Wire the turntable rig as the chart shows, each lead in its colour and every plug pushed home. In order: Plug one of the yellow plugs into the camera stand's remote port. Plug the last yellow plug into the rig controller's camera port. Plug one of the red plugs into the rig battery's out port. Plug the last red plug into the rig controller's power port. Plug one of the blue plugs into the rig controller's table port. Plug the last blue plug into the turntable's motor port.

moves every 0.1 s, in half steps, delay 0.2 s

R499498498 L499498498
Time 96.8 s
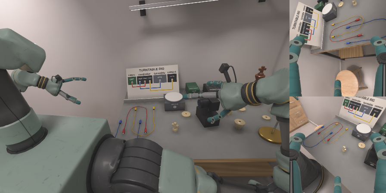C531 R544577363449552569585543530142t500418647i571541647m429541647e570606286 L398587420573562530530512405142t500582647i571459647m429459647e308591368

hold
R497498502501498502500
R491496508505496504500
R483494515507492508500e498506513
R476494523511488510500e496510514
R470492532514484515500e496512516
R463490540516480519500e495516526
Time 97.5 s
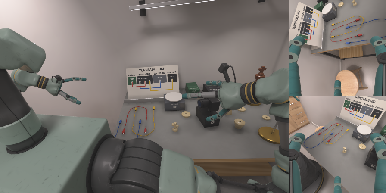C531 R543576364448550569584544531142t500418647i571541647m429541647e570607287 L398587420573562530530512405142t500582647i571459647m429459647e308591368

R456484547520478526500e492520530
R451480554521478532500e490522538
R445474560524476537500e487526542
R442468567523476544500e487528549
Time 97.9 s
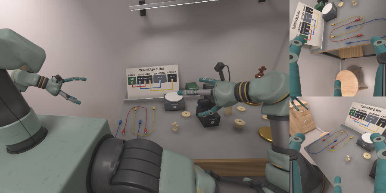C531 R538575369439542567578548541142t500418647i571541647m429541647e569609290 L398587420573562530530512405142t500582647i571459647m429459647e308591368

R440462572525478550500e484528556
R441456578523480556500e481528559
R444454586520484562500e479528563
R448452593516488567500e478526569
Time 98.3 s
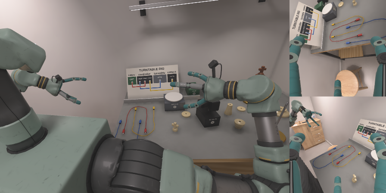C531 R529570379423517561559557558142t500418647i571541647m429541647e568612297 L398587420573562530530512405142t500582647i571459647m429459647e308591368

R451456603511492570500e475524572
R457462613503496572500e473522576
R461472624494500573500e470518580
R464488637485506574500e468516581
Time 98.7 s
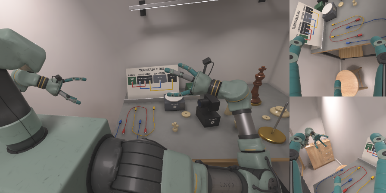C531 R520563393417485555533566567142t500418647i571541647m429541647e565616307 L398587420573562530530512405142t500582647i571459647m429459647e308591368

R465506646476510570500e467512582
R461528652467514563500e467506582
R457552657459516556500e464502581
R450576656451518547500e464496581
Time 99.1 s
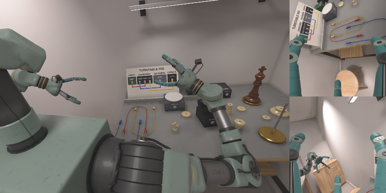C531 R515559413429458556505577564142t500418647i571541647m429541647e560618319 L398587420573562530530512405142t500582647i571459647m429459647e308591368

R443600652444520539500e465492578
R437618641440522528500
R433636627437522518500
R433646611436522509500
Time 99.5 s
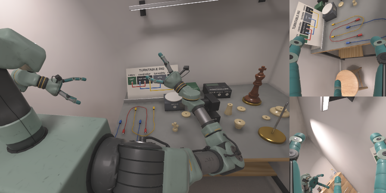C531 R508568438446455571486588545142t500418647i571541647m429541647e555618331 L398587420573562530530512405142t500582647i571459647m429459647e308591368

R436652593437522502500e470478564
R443652573438522497500e470478559
R448650554441520490500e471478554
R455642538445516486500e475476549
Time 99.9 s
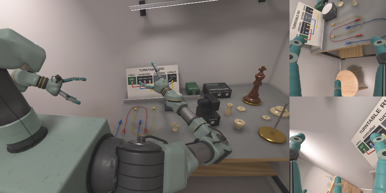C531 R498590457458477588482597516142t500418647i571541647m429541647e550616341 L398587420573562530530512405142t500582647i571459647m429459647e308591368

R464632526450514483500
R474616515457512481500
R481600507464512482500
R488582503469510483500
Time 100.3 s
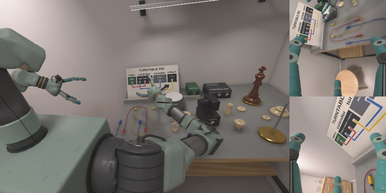C531 R491613465466506594488599489142t500418647i571541647m429541647e546613348 L398587420573562530530512405142t500582647i571459647m429459647e308591368

R492564498476508486500
R494544497482504489500
R498526497
R501512497494502497500
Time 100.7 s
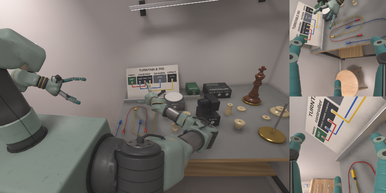C531 R489628466473525593495596473142t500418647i571541647m429541647e544611353 L398587420573562530530512405142t500582647i571459647m429459647e308591368

hold
hold
hold
hold
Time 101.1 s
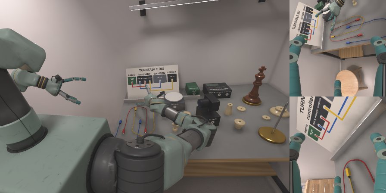C531 R488632466475530592497595468142t500418647i571541647m429541647e543610354 L398587420573562530530512405142t500582647i571459647m429459647e308591368

hold
hold
R502494496
R501494495
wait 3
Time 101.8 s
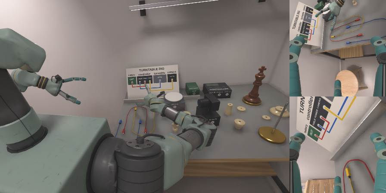C531 R488632466475531592497595468142t500418647i571541647m429541647e543610354 L398587420573562530530511405142t500582647i571459647m429459647e308591368

hold
L502496496
L507496496498502497500
L518494494497504490500e506504506
L530492496494506485500e508508509
L544488495490508478500e514510515
L555484496486510471500e519514521
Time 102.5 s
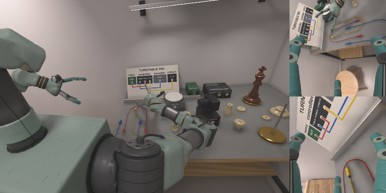C531 R488631466475531592497595468142t500418647i571541647m429541647e543610354 L398587420573561530530511405142t500582647i571459647m429459647e308591368

L567478496481512463500e523518524
L575472498477512456500e527522526
L582462501471512447500e532522530
L583456507466508441500e534522531
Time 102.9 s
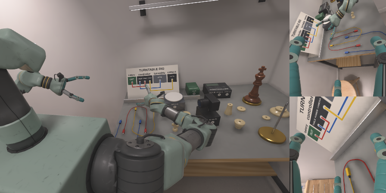C531 R488631466475531592497595468142t500418647i571541647m429541647e543610354 L406585419582552522525500403142t500582647i571459647m429459647e310592371

L583450516461506437500e538526533
L582446529455500434500e544526537
L577444545448496431500e547528537
L572450564441488430500e551526540
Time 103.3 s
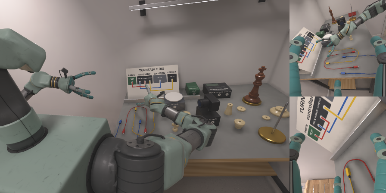C531 R488631466475531592497595468142t500418647i571541647m429541647e543610354 L417580420594533512518482403142t500582647i571459647m429459647e314595375

L564458583436482433500e553526539
L557474601429476437500e555524539
L551494616425470442500e560524539
L545520629421464449500e562522538
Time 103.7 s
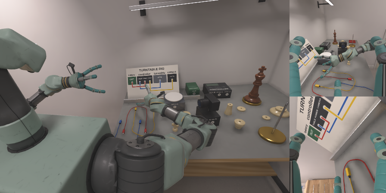C531 R488631466475531592497595468142t500418647i571541647m429541647e543610354 L430570428599497510507447415142t500582647i571459647m429459647e321599381

L540548636419460457500e561520536
L535576639417456465500
L529602633418454474500
L523624623420452482500e560512532
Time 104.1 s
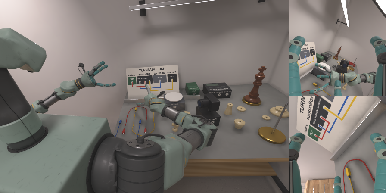C531 R489631466475531592497595468142t500418647i571541647m429541647e543610354 L437571448592477532499417444142t500582647i571459647m429459647e330602386

L519640607422452490500e558512529
R501496497 L513650590427454498500
L506656570431456505500
L501652553439460510500
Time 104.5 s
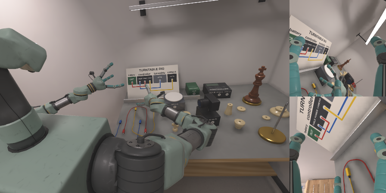C531 R489631466475531592497595468142t500418647i571541647m429541647e543610354 L441588469579486560496402482142t500582647i571459647m429459647e338604391

L496642537444462512500
L492628526451466515500
L490612515458472515500
L490592506466476513500
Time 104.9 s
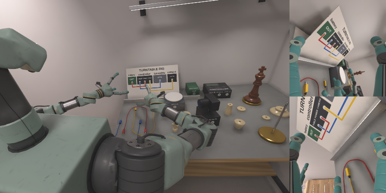C531 R489631466475531592497595468142t500418647i571541647m429541647e544610354 L441612479564511576499401515142t500582647i571459647m429459647e345604394

L491574501474482511500
L492552498480486509500
L496532498
hold
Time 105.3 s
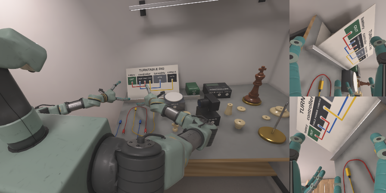C531 R489631466475531592497595468142t500418647i571541647m429541647e544610354 L439629482551531580502406535142t500582647i571459647m429459647e350604396

hold
hold
hold
hold
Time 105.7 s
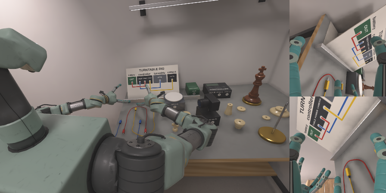C531 R489631466475531592497595468142t500418647i571541647m429541647e544610354 L439633482548536580503408540142t500582647i571459647m429459647e351604397

hold
L498494497
L500492496
hold
L500494496
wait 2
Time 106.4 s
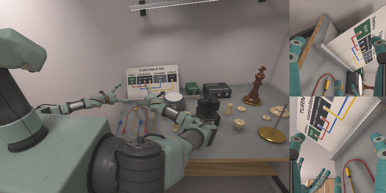C531 R489631466475531592497595468142t500418647i571541647m429541647e544610354 L439633481548536580503408540142t500582647i571459647m429459647e351604397

R503500494497500499500t500505500i496498500m504498500 L504498491498500501500t500495500i496503500m504503500
R506504487495500499500t500509500i492496500m508496500 L511498482495500503500t500491500i492505500m508505500
R508504486491502496500t500512500i490494500m510494500 L518496476490500506500t500488500i490506500m510506500
R507504484487502494500t500510500i491495500m509495500 L523494473485500511500t500490500i490505500m510505500
R508502486482504492500t500507500i491495500m509494500 L525494471479498515500t500493500i490505500m510505500
R511502487477504493500t500505500i491495500m509495500 L523496473473496518500t500495500i490505500m510505500e537460527
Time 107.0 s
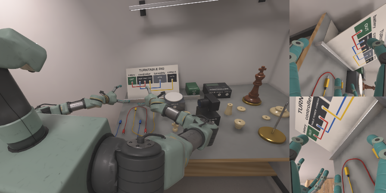C531 R489632465475533591498594466130t500427647i563537647m437537647e545609353 L440633480547539579504409542130t500573647i563464647m437464647e351603397

R511502487474506492500t500505500i491495500m509495500 L525494471470494520500t500495500i490506500m510506500
R513502486470508492500t500506500i491494500m509495500 L527494470467494524500t500494500i490506500m509506500
R513504486469508490500t500507500i491494500m509494500 L530492468466494525500t500493500i490506500m510506500
R514504485466510490500t500508500i491494500m510494500 L534494466464492526500t500492500i490506500m510506500
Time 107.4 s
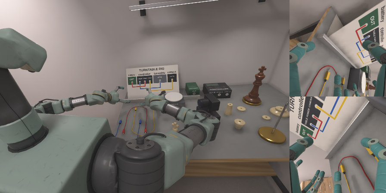C531 R491633463479543588500590456108t500436647i552531647m448530647e546603355 L443633476542551575510415552106t500564647i551470647m449470647e355598401

R514510485466512490500t500508500i490495500m510494500 L541498460466490525500t500491500i490506500m510506500
R516512484468514489500t500508500i490494500m510494500 L547502454469488523500t500491500i490506500m510506500
R515518482469514490500t500508500i490494500m511494500 L551510449479486519500t500491500i489506500m511506500
R514520485472514491500t500508500i489494500m511494500 L552516451486484515500t500491500i489506500m511506500
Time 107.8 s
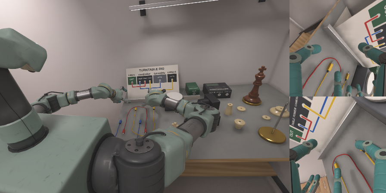C531 R493635461484556581502583444088t500443647i543525647m457524647e546595359 L447633472533567567517426565085t500557647i541476647m459476647e364590405

R512524488474516492500t500511500i489494500m511494500 L551524456492486514500t500488500i489506500m511506500
R512526493477516493500t500512500i489494500m511494500 L546532464496486509500t500488500i489507500m511506500
R510528497481514495500t500512500i490494500m510494500 L540536474496488509500t500487500i495503500m505503500
R507524500482512497500t500513499i494497499m506497499 L532538484497490506500t500487500i495503500m505503500
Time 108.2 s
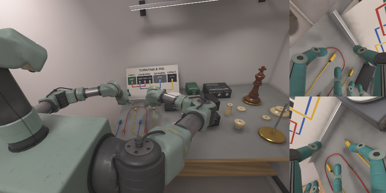C531 R496638459493569572501573431063t500453647i531518647m469518647e544591362 L455635465522577560518436575059t500545647i529483647m471483647e376587407

R505520504485510497500t500513499i496497499m504498499 L525534492494492506500t500487500
R501516506486508496500t500504499i495497498m505497498 L518530499493494504500t500492497i487508495m513508495
R500514507487506498500t500512495i481489491m518489491 L512524505t500497499i499501499m502501499
R499512505490504499500t500504500i499500500m500500501 L506520506497498502500t500498500
